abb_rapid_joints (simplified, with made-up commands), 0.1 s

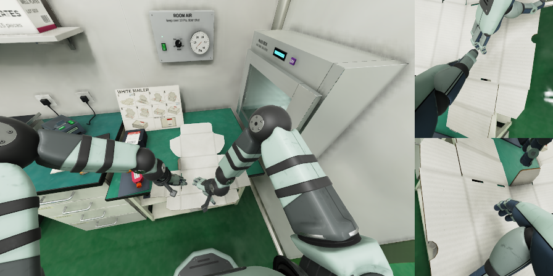R joints 114 -1 24 118 8 31 -27, 410 -41 819, -8 -6 -99, 82 57 -10, 81, tips 13 -32 89, 17 110 90, 4 111 91, -11 111 87. L joints 125 17 42 120 37 -3 -32, 396 97 913, -34 25 -91, -73 55 42, 25, tips 47 -87 63, 23 -121 82, 4 -129 86, -14 -121 82. Torso joints 757. Base. Camera 136 -9 1492, 69 -12 -72, -17 -99 0
T_ROB_R: MoveAbsJ [113.6,-0.8,23.8,118.0,7.9,31.0,-27.1], v10, fine, tool0;
T_ROB_R: g_MoveTo 80.6;
T_ROB_R: Set_thumb [13.0,-31.6,88.8];
T_ROB_R: Set_index [17.2,109.7,89.8];
T_ROB_R: Set_middle [3.6,110.7,90.7];
T_ROB_R: Set_ring [-10.7,111.3,87.4];
T_ROB_L: MoveAbsJ [124.8,16.7,41.6,119.7,36.6,-2.6,-32.1], v10, fine, tool0;
T_ROB_L: g_MoveTo 25.2;
T_ROB_L: Set_thumb [46.6,-87.1,62.6];
T_ROB_L: Set_index [22.7,-120.7,81.5];
T_ROB_L: Set_middle [3.7,-129.0,85.5];
T_ROB_L: Set_ring [-14.4,-121.3,81.9];
Set_torso [756.8];
Set_base [0.0,0.0,0.0];

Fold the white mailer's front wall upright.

T_ROB_R: Set_thumb [13.6,-31.4,88.3];
T_ROB_R: Set_index [17.4,109.8,89.9];
T_ROB_R: Set_middle [3.7,110.5,91.1];
T_ROB_R: Set_ring [-10.6,111.4,87.5];
T_ROB_L: g_MoveTo 25.8;
T_ROB_L: Set_thumb [47.5,-87.3,62.7];
T_ROB_L: Set_index [23.2,-120.8,80.9];
T_ROB_L: Set_middle [3.7,-129.4,85.0];
T_ROB_L: Set_ring [-14.3,-121.5,81.8];
